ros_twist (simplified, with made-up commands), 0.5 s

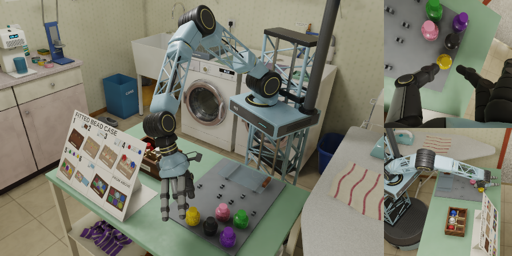R 707 363 930, -15 40 -90, 74 65 17, 39, tips 0 -32 176, 30 124 157, 0 30 178, -30 124 157. Camera 1099 1035 1670, -45 -74 -51, -86 51 1

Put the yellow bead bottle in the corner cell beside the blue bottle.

twist: {linear: {x: -0.010, y: 0.011, z: -0.050}, angular: {x: 0.00, y: 0.00, z: 0.02}}
gripper: {position: 0.039}
thumb: {thumb_x: 0.000, thumb_y: 0.000, thumb_z: 0.000}
index: {index_x: 0.000, index_y: 0.000, index_z: 0.000}
middle: {middle_x: 0.000, middle_y: 0.000, middle_z: 0.000}
ring: {ring_x: 0.000, ring_y: 0.000, ring_z: 0.000}
